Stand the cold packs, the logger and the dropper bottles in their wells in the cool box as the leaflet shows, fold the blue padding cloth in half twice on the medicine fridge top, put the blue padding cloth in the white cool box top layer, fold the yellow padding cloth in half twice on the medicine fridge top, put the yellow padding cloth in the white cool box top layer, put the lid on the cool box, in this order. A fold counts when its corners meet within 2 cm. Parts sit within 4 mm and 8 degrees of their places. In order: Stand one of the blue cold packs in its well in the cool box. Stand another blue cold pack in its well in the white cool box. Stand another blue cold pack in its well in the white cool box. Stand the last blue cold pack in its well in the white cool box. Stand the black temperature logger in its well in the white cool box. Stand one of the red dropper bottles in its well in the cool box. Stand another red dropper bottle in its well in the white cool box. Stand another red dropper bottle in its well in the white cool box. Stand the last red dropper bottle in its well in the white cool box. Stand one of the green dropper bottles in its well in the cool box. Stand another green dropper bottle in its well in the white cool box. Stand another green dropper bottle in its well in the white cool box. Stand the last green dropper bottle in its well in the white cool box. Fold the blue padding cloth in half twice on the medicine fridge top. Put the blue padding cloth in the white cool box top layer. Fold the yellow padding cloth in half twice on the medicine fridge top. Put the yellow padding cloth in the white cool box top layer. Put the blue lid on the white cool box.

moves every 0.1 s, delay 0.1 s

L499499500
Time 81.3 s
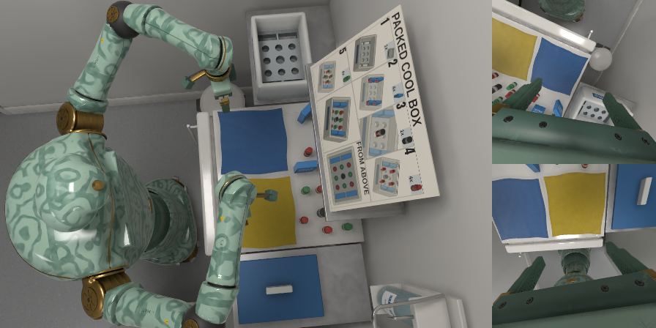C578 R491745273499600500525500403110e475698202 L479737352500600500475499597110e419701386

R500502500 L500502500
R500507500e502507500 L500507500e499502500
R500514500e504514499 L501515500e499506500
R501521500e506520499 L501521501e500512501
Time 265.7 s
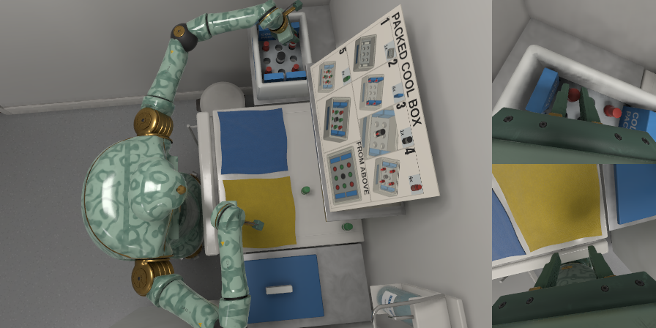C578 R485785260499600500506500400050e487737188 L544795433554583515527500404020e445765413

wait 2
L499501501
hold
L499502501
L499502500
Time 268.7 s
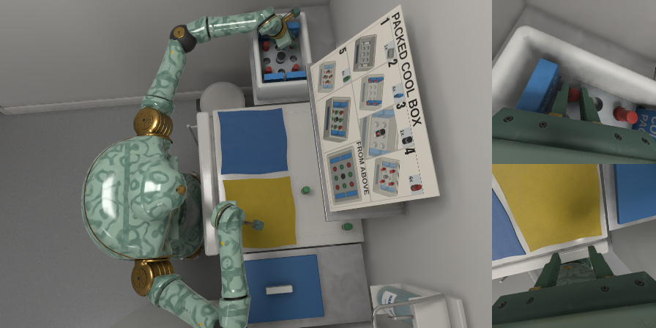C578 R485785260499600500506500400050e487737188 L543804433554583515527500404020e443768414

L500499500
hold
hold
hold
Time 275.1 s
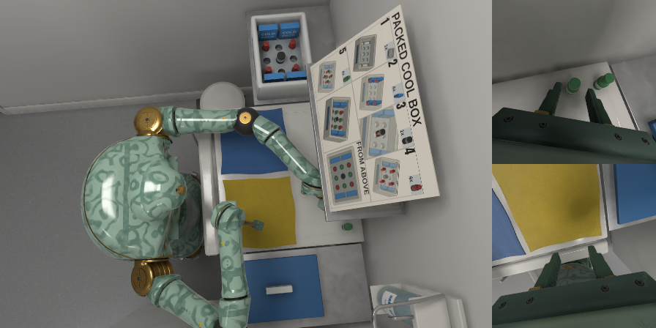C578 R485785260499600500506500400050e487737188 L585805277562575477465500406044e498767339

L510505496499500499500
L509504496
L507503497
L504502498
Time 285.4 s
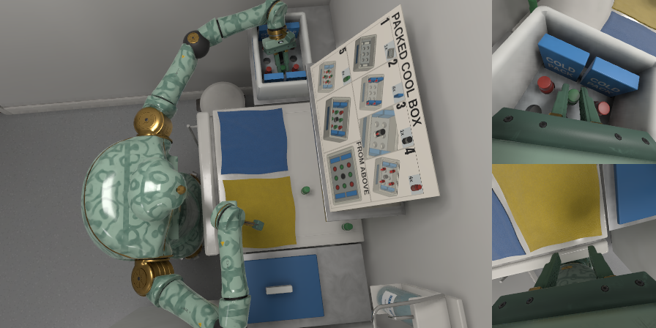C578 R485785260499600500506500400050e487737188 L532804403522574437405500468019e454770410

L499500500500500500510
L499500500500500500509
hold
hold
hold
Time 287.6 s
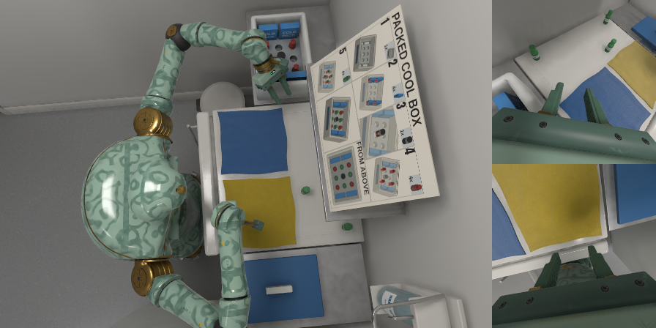C578 R485785260499600500506500400050e487737188 L531781363551570450429501429038e440768415

L511511456498491498500
L511511457498491498503
L511510457499491498500
L512510457499491498500
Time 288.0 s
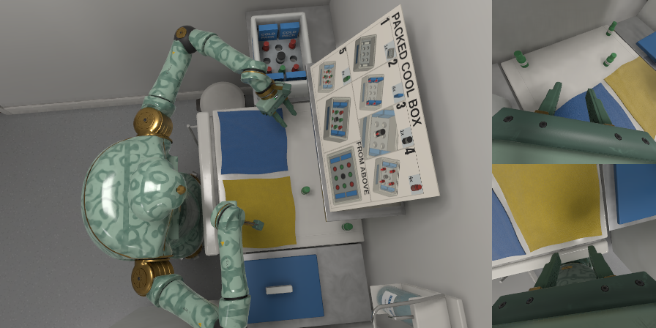C578 R485785260499600500506500400050e487737188 L535784347558567454438500422044e447767412

L513510457499493499500
L515510457499494499500e534492479
L517510458499495499500
L518509458500496498500
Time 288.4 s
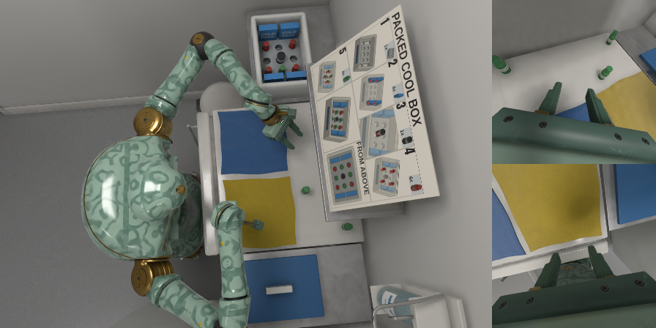C578 R485785260499600500506500400050e487737188 L542789327564566460447500415044e461765405

L518509459500497499500
L519509459499497499500
L519509459499497499500
L519509459500497498500
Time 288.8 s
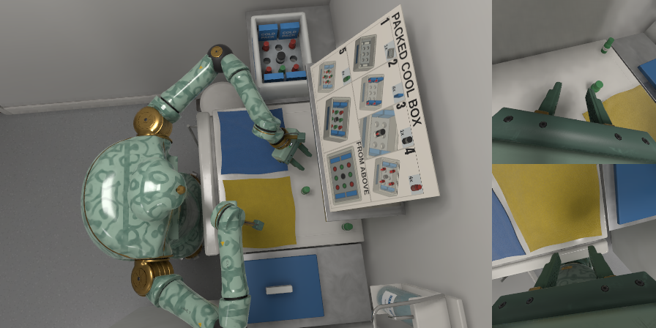C578 R485785260499600500506500400050e487737188 L551793310567564463451500413044e475764393

L519508459500497498500
L519508459500496499500
L520509460500497499500e522500459
L522508461500498499500
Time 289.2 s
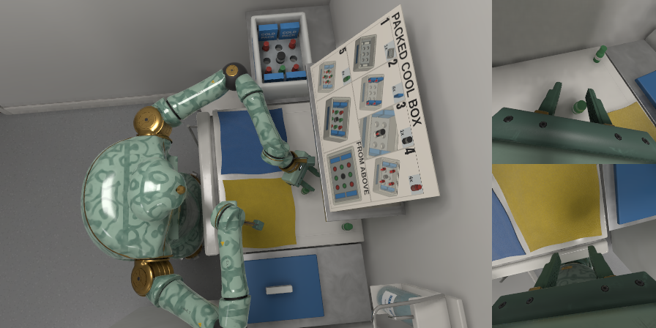C578 R485785260499600500506500400050e487737188 L558796295569564465455500411044e487765378

L524507461
L525507462
L525507462
L525507463
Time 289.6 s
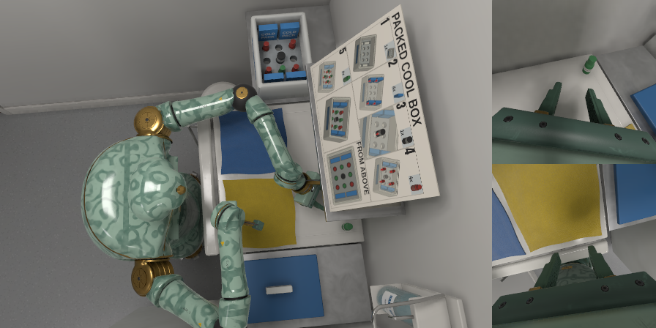C578 R485785260499600500506500400050e487737188 L570800276570563466456500410044e495766360

L523506466
L520505471
L514504479
L509502487
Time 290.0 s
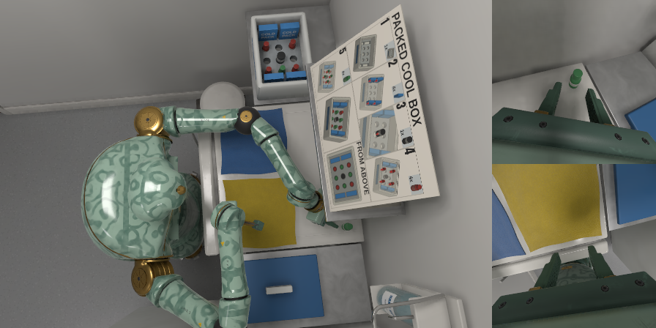C578 R485785260499600500506500400050e487737188 L578802264570564466456500410044e498769341

L505501494
hold
hold
hold
hold
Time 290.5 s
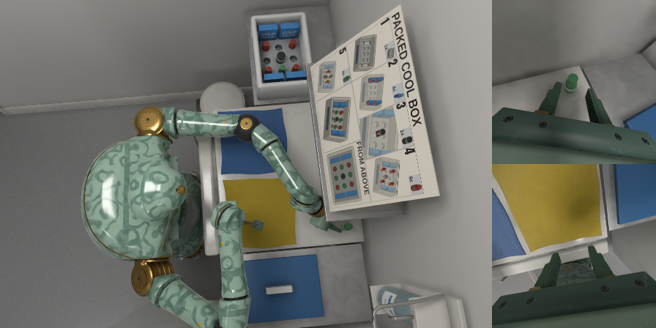C578 R485785260499600500506500400050e487737188 L581803261570563467456501410044e498771335

hold
L500499501
hold
L500499500
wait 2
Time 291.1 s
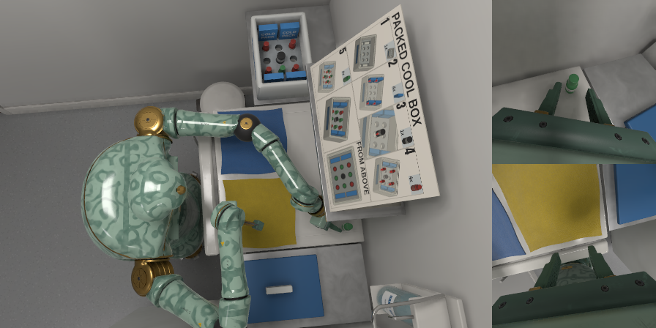C578 R485785260499600500506500400050e487737188 L581803261570563467456501410044e498771335

L502501499
L505503498
L508504496499500500500
L510505495
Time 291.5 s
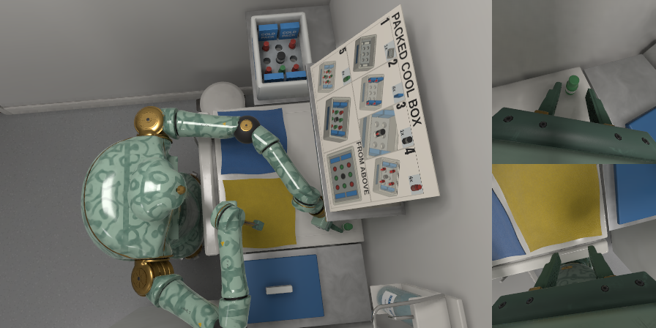C578 R485785260499600500506500400050e487737188 L583804260570563467457500410044e498771334

L512505495
L511505494
L510505495
L509504496
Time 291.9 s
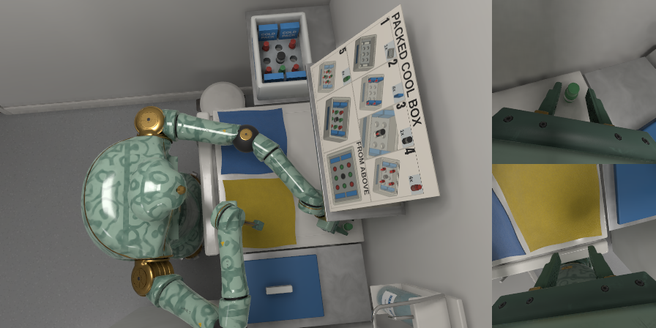C578 R485785260499600500506500400050e487737188 L588807258570563466456500410044e497774327

L507502497
L503501498
L501500499
hold
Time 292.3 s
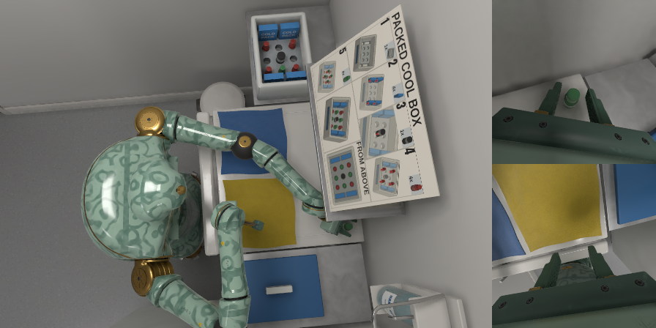C578 R485785260499600500506500400050e487737188 L591808257570563466457500410044e496775321

hold
hold
L500500501500500500460
L500499500500500500460
L499499500500500500460
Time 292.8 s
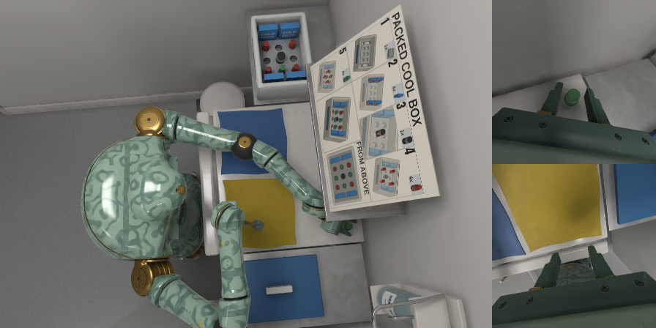C578 R485785260499600500506500400050e487737188 L591808257570563466457500410024e496775321

hold
hold
hold
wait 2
L495491502
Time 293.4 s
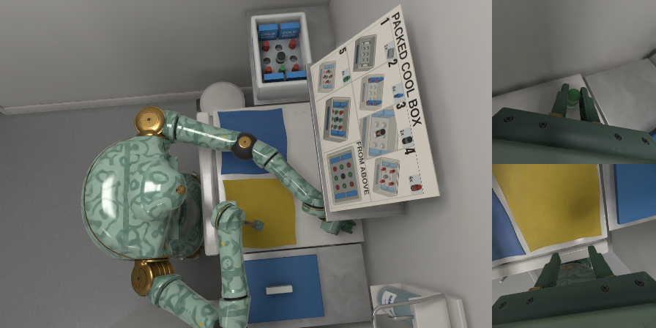C578 R485785260499600500506500400050e487737188 L591808257570563466457500410019e496775321

L489483506
L479479513
L472480519
L469480524
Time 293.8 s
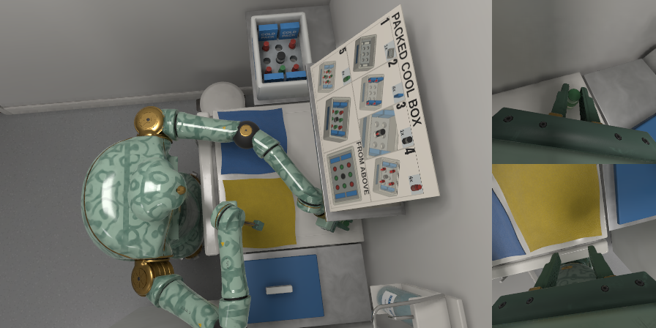C578 R485785260499600500506500400050e487737188 L585802260570562466457500410019e498772330

L469480525500500501500
L470481526500499501500
L472483528500498501500
L474484532500497501500
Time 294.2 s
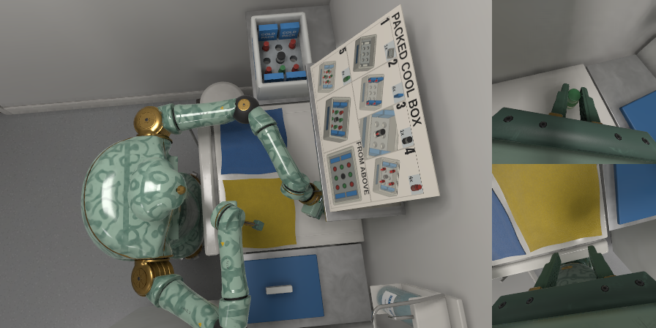C578 R485785260499600500506500400050e487737188 L572794271571562467458500409019e497765349

L476485534500497501500
L477486534501496501500
L477486535501496501500
L477485535500496500500e484487533
